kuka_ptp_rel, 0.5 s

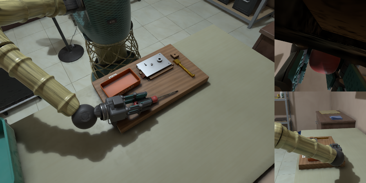R joints 121 35 36 91 37 -53 58, 817 -55 66, 0 98 -22, -100 -1 -1, 31. Torso joints 411. Base. Camera 1142 -181 640, -54 17 -82, 38 92 -6

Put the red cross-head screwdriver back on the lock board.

PTP_REL {A1 -0.04, A2 -0.03, A3 -0.04, A4 -0.03, A5 0.13, A6 -0.09, A7 0.28}
GRIP(49.7)
